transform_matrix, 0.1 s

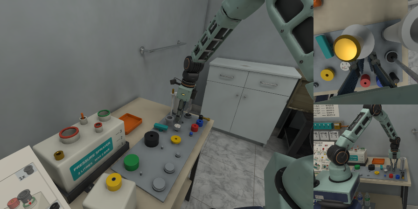R 456 -326 804, 13 1 -99, 9 -100 1, 13. Base. Camera 224 315 1232, 44 -76 -47, -86 -51 3
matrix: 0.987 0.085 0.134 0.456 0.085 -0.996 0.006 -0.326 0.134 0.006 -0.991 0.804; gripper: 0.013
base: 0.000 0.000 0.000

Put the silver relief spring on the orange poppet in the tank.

matrix: 0.987 0.085 0.134 0.456 0.085 -0.996 0.005 -0.326 0.134 0.007 -0.991 0.813; gripper: 0.010
